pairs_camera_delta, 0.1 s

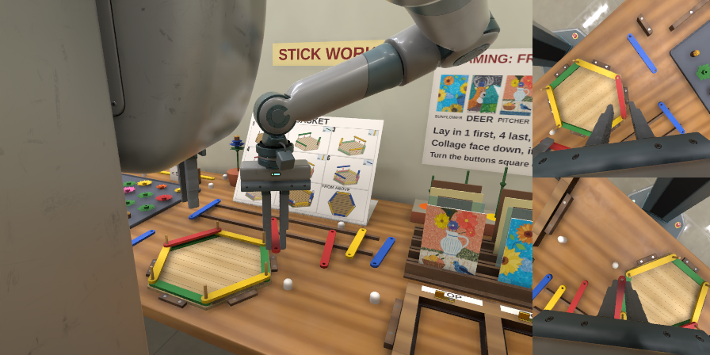R 19 130 713, 2 95 32, -100 3 -3, 17. L -181 52 836, 1 95 32, -54 -27 80, 36. Base. Camera 440, -1 -95 -32

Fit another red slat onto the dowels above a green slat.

R: position x=-21 y=+12 z=+2 rotation rx=-0.1 ry=-0.5 rz=-0.2 grip=-17 | L: position x=+0 y=+0 z=+0 rotation rx=+0.0 ry=+0.1 rz=+0.0 | base forward=+0 left=+0 turn_left=+0.0
